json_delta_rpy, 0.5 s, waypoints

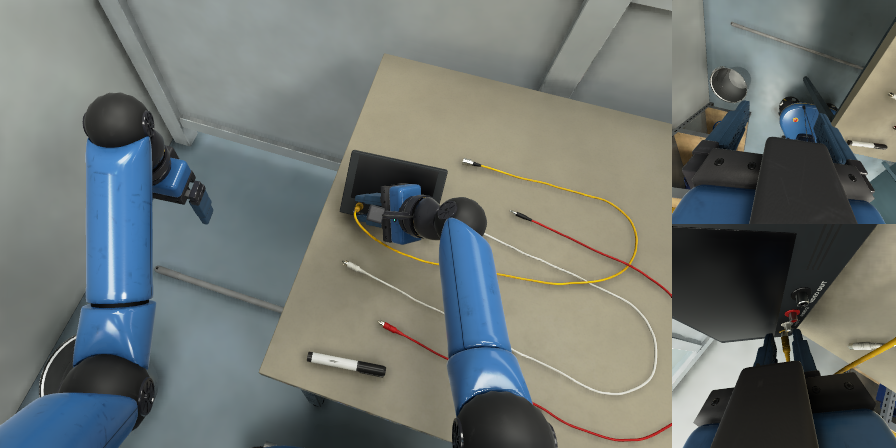R 664 35 61, 30 68 -67, -77 -24 -59, 26. L 546 329 162, 0 0 -100, 0 -100 0, 94. Camera 256 -17 875, 41 11 -91, 23 -97 -1

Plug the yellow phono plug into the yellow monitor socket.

{"right": {"position": {"x": -17.3, "y": -39.8, "z": 46.3}}, "left": {"position": {"x": 0.3, "y": -0.1, "z": -0.2}}}
